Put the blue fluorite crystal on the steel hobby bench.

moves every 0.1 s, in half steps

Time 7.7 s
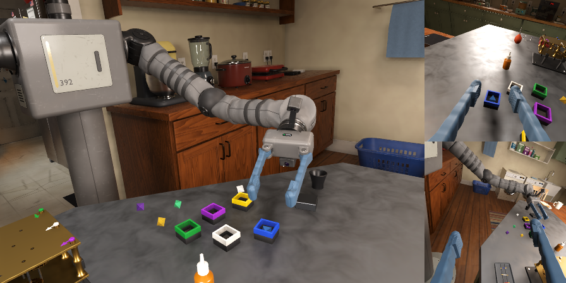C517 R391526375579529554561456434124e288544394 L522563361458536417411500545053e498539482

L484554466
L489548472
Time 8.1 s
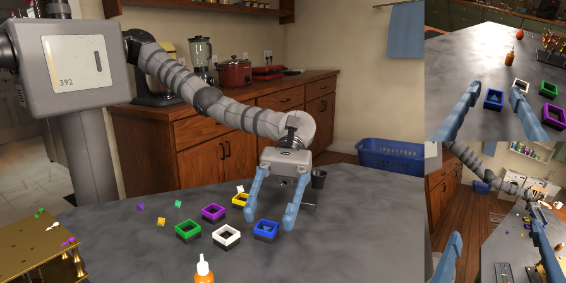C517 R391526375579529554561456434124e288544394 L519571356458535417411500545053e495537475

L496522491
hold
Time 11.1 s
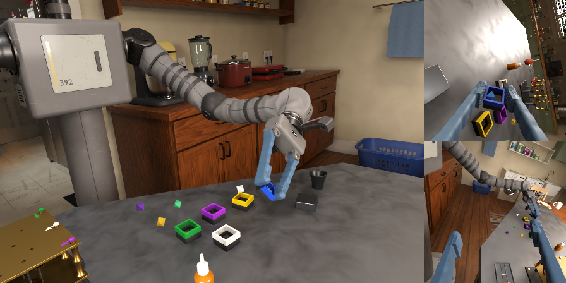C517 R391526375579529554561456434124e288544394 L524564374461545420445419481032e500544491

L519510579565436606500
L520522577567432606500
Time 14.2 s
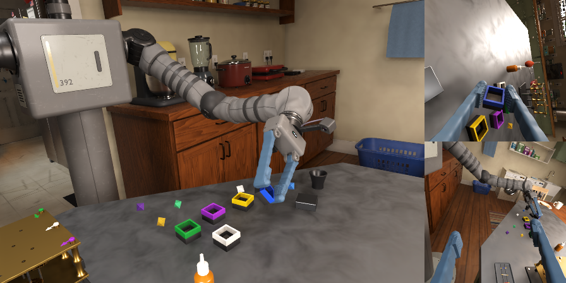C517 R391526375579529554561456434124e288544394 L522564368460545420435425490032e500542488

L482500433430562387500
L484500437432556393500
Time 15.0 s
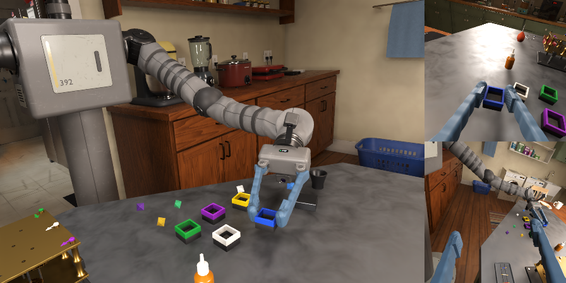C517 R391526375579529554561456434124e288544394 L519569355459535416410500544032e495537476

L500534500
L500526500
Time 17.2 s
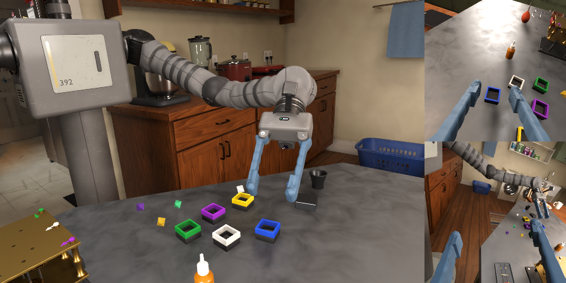C517 R391526375579529554561456434124e288544394 L522559362465562429410501544052e504528480

L523426549540502481500
L521434545536502483500
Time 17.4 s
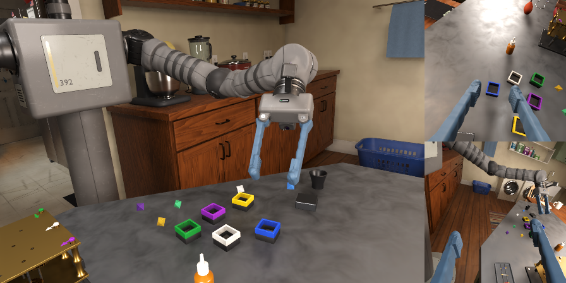C517 R391526375579529554561456434124e288544394 L524554364468569435410501544052e507522480

L520448537529502486500
L513466527520500491500
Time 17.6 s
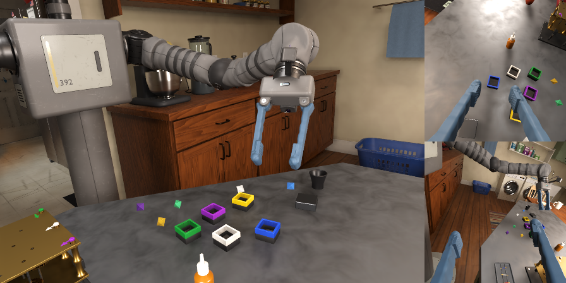C517 R391526375579529554561456434124e288544394 L526548369472577443411501545052e509515480

L509482514513500494500
L503492505
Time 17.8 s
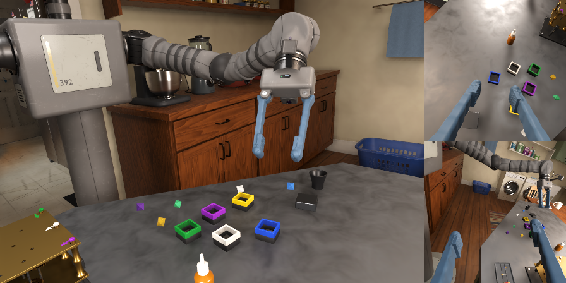C517 R391526375579529554561456434124e288544394 L527546370474580446410501545052e510512480

hold
hold
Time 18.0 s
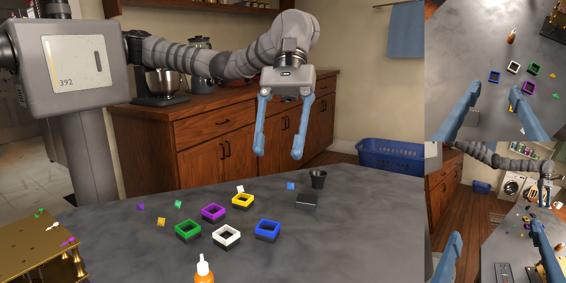C517 R391526375579529554561456434124e288544394 L527546371474581448411500545052e510512479

hold
hold
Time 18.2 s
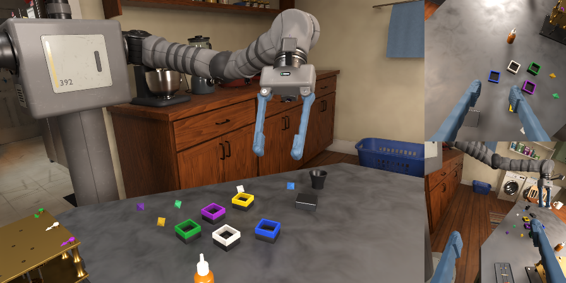C517 R391526375579529554561456434124e288544394 L527546371474581448411500545052e510511479

hold
hold
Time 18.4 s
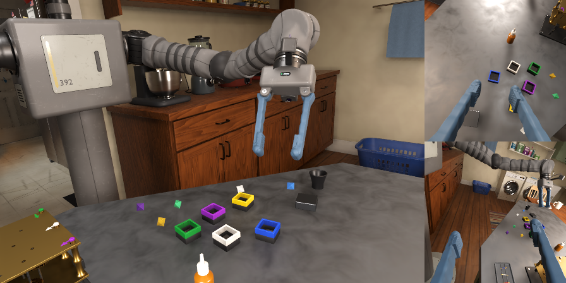C517 R391526375579529554561456434124e288544394 L527546371474581448411500545052e510511479

hold
hold
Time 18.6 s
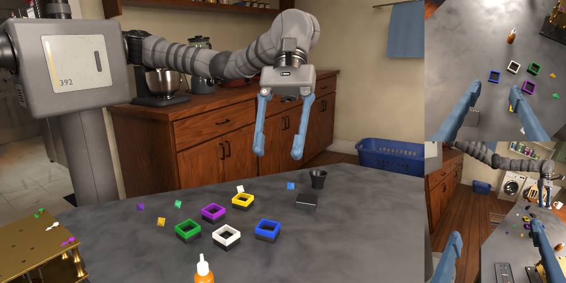C517 R391526375579529554561456434124e288544394 L527546371474581448411500545052e510511479

hold
hold
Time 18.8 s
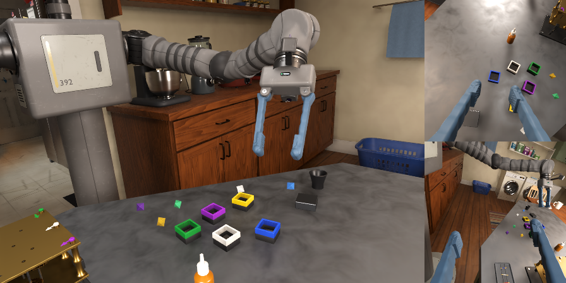C517 R391526375579529554561456434124e288544394 L527546370474581448411500545052e510511479

done
